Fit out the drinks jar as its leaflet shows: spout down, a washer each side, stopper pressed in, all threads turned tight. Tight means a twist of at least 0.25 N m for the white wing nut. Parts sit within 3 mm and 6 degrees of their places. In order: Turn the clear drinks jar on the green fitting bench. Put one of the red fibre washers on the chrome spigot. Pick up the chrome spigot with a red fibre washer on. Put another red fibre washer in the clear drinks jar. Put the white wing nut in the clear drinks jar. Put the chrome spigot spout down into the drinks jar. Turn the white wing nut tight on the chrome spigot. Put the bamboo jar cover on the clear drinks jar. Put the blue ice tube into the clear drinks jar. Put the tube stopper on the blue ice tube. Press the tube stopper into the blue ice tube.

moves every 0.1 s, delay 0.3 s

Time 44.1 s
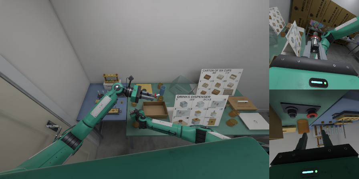C550 R493710365463552577410500456044e593647286 L528628339597512481484478404020e417646280

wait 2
R500499500
hold
R500499500
hold
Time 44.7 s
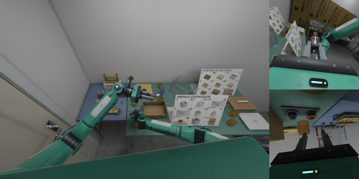C550 R493711365464553577409500458044e591648286 L528628339597512481484478404020e417646280

hold
R499510499
R498520500
R498521500
R499517499501500500500
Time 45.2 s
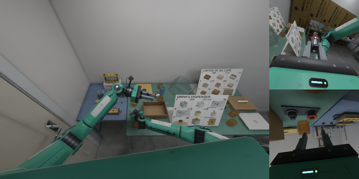C550 R493711365464553577409500458044e591648286 L528628339597512481484479404020e417646280

R499515499e490503499
R499512499
R500506499
R500502498
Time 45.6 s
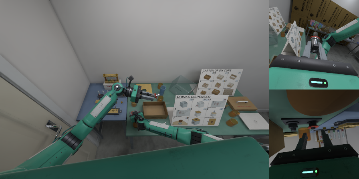C550 R493719365465553577409500458044e586650283 L528628339597512481484478404020e417645280

hold
hold
R500499499500499500485
hold
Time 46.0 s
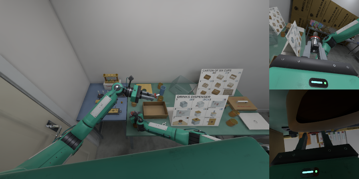C550 R493723365465553577409500458044e584651283 L528628339597512481484479404020e417646280

R500499500500500500500
hold
R499497499
R499489499500500500496
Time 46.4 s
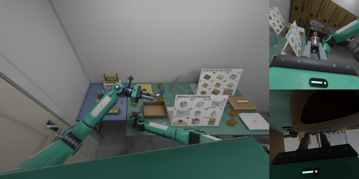C550 R493723365464553577409500458033e585651283 L528628339597512481484478404020e417646280

R500481499
R500477499
R500478499
R500487499
R500496499
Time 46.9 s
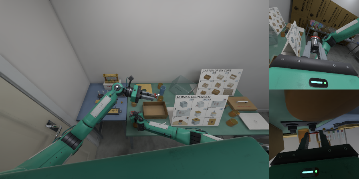C550 R493718365464553577409500458033e588649284 L528628339597512481484479404020e417646280

hold
hold
hold
hold
hold
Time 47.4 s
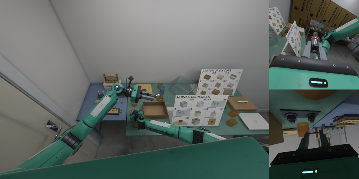C550 R493713365464553577409500458033e589649285 L528628339597512481484478404020e417646280

hold
Le492493507
L501498498e477482518
Le469473525
L499498499e470469526
L499498498500501500500e474467525
L500498497e478466525
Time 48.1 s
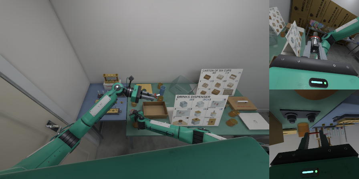C550 R493713365464553577409500458033e589649285 L528628339597513481484478404020e408639286

R500499498 Le482466523
L501499498e486466522
Le489467521
L500499498e492468519
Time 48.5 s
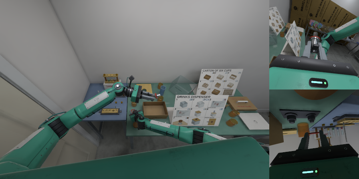C550 R493713365464553577409500458033e589649285 L528628339597513480484478404020e398624296

L500498498e495468518
Le497469517
L501499498e500472516
Le501483510
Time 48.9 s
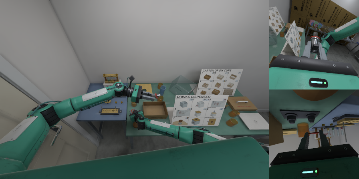C550 R493713365464553577409500458033e589649284 L528628339597513481484478404020e394613303

hold
hold
R509491493496502502500e512493504 L502498503501497499500
R519483486492503504500e527487504 L505498509501493498500
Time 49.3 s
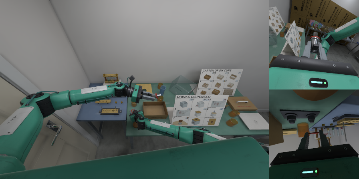C550 R493713365464553577409500458033e589649284 L528628339597513481484478404020e393601309

R528477481488504505500e537482503 L507498513501489498500
R534472478485505506500e543477502 L507498516502486499500
R535469478484506506500e543473502 L504499518502485500500
R535469480484507506500e540471503 L502500518502485500500
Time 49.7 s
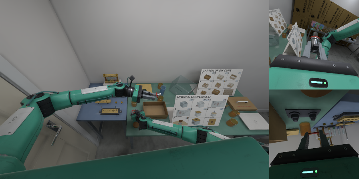C550 R497710362464556574409495460033e596646285 L529627341598512486489480403020e394603308

R534470483484507505500 L500502518502485500500
R533471484484507505500 L499503518501485501500
R533470486484507505500 L498504517500485502500
R534470488483508504500 L496506515500485503500
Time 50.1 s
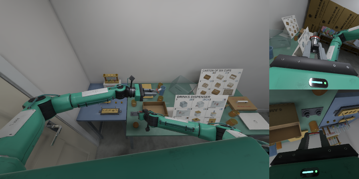C550 R512697353465569563407478471033e614635285 L531628350599511508510482402020e393606307

R533471490483508504500 L494508514500486504500
R531471492484508503500e525464504 L492509513500486505500
R531471495484508503500 L491510512499486506500
R531472497483509502500 L490510511499487507500
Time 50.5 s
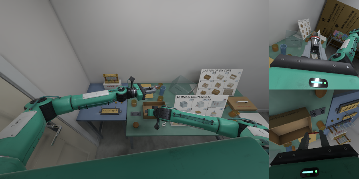C550 R527684347465581548406466489033e630621285 L530630358594514530532484407020e394607306

R530472498483509502500 L488512509498488508500
R529472500484509501500 L486514507498488508500
R528472502484509501500 L485514505498488508500e504488507
R527472504484509501500 L485514503497488509500e505488507
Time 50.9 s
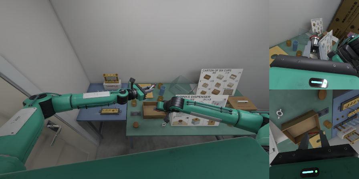C550 R542671344467590528408462512033e642602285 L526635364583524551554488417020e394600310

R527473506484509500500 L484515502497489510500
R527473508484509500500 L484516500497490510500
R525474509484508499500 L485514498497492509500
R524475510484508499500 L488510498497494507500
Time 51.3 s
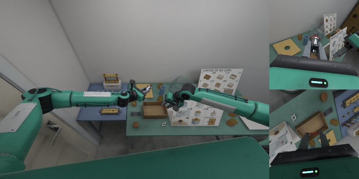C550 R554661345468594512411465530033e646594284 L520642367570534563568493427020e395596312

R524475512484509499500 L493505498
R523475514484509498500
R522476515484509497500 L499499498500500500500
R521477516485508497500 L499498499
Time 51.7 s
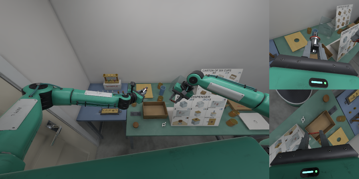C550 R565650349468595493416476549033e646589286 L514648367556546569578499437020e397592315

R517480514487507498500
R513485511490505498500
R506491505495503499500
R501496500
